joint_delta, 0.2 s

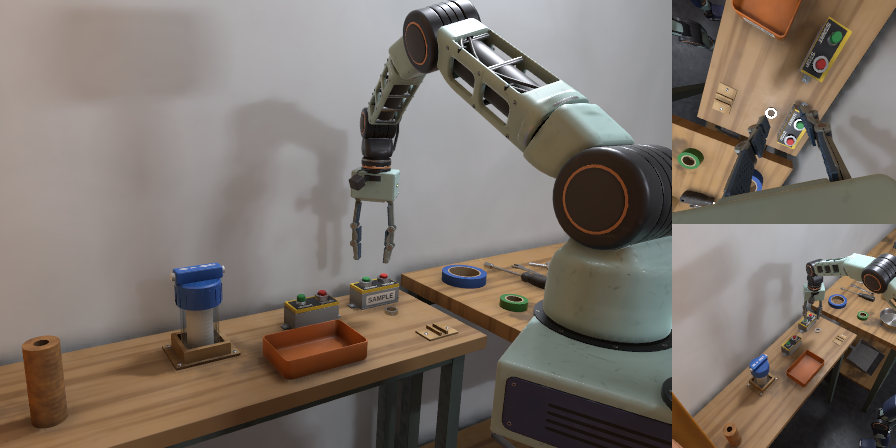R joints 24 55 -21 69 20 59 26, 538 -364 153, 0 0 -100, 96 29 0, 54. Torso joints 446. Camera -29 647 505, 53 -81 -24, -83 -56 3

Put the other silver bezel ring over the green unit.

R556513552504456472275500
